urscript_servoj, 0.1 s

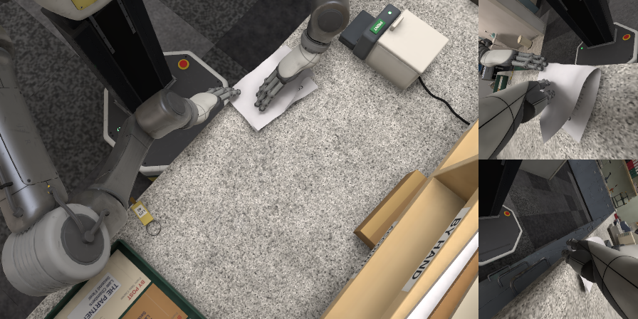R joints 75 40 -131 128 -6 -38 40, 368 -56 11, 39 -8 -92, -29 93 -20, 38, tips 30 105 101, 29 155 104, 4 163 113, -19 157 105. L joints 83 54 -137 117 -2 -8 17, 475 167 26, 47 1 -88, 52 80 29, 39, tips 31 -105 101, 29 -155 105, 4 -165 110, -19 -156 105. Torso joints 851. Camera 623 -233 953, -15 17 -97, 75 66 -1
servoj([1.3010, 0.7021, -2.2912, 2.2316, -0.1047, -0.6639, 0.7019]) # right
rq_move(161) # right
set_thumb([0.030, 0.105, 0.101]) # right
set_index([0.029, 0.155, 0.104]) # right
set_middle([0.004, 0.163, 0.113]) # right
set_ring([-0.019, 0.157, 0.105]) # right
servoj([1.4546, 0.9489, -2.3833, 2.0372, -0.0395, -0.1470, 0.2911]) # left
rq_move(159) # left
set_thumb([0.031, -0.105, 0.101]) # left
set_index([0.029, -0.155, 0.105]) # left
set_middle([0.004, -0.165, 0.110]) # left
set_ring([-0.019, -0.156, 0.105]) # left
set_torso([0.851])

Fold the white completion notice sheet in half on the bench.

servoj([1.3179, 0.7054, -2.2926, 2.2515, -0.0929, -0.6720, 0.7020]) # right
rq_move(159) # right
set_index([0.029, 0.154, 0.104]) # right
set_middle([0.004, 0.165, 0.111]) # right
servoj([1.4547, 0.9489, -2.3837, 2.0381, -0.0399, -0.1485, 0.2911]) # left
set_thumb([0.030, -0.104, 0.101]) # left
set_index([0.029, -0.155, 0.104]) # left
